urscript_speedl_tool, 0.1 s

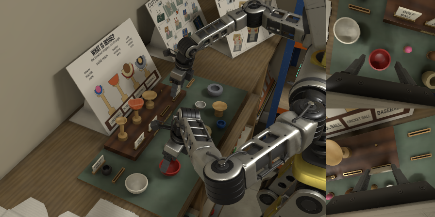R 56 914 1185, -16 98 8, 46 0 89, 59. L 24 919 818, -23 97 12, 46 0 89, 84. Base. Camera 992, 0 65 76, 100 0 0

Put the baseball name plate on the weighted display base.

speedl(in_tool([0.000, 0.000, 0.000, 0.00, 0.00, 0.00]), a=5) # right
rq_move(135) # right
speedl(in_tool([0.002, 0.001, 0.007, 0.00, 0.00, 0.00]), a=5) # left
rq_move(60) # left
set_base([0.000, 0.000, 0.00])
